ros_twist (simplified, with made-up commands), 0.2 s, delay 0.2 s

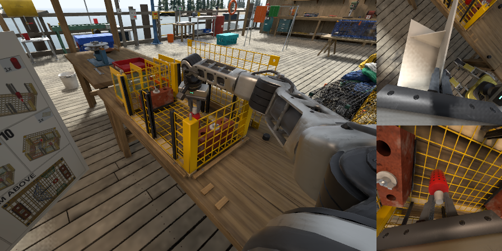R 567 -481 873, 12 -21 -97, 87 50 0, 23. L 362 128 1178, 19 -29 -94, -83 -56 0, 3. Base. Head -40 36. Camera 107 -56 1237, 62 -52 -59, -64 -77 0

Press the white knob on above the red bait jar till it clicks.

right_twist: {linear: {x: 0.000, y: 0.000, z: -0.020}, angular: {x: 0.00, y: 0.00, z: 0.00}}
right_gripper: {position: 0.000}
left_twist: {linear: {x: 0.000, y: 0.000, z: 0.000}, angular: {x: 0.00, y: 0.00, z: 0.00}}
left_gripper: {position: 0.000}
cmd_vel: {linear: {x: 0.000, y: 0.000}, angular: {z: 0.00}}
head: {pan: 0.00, tilt: 0.00}
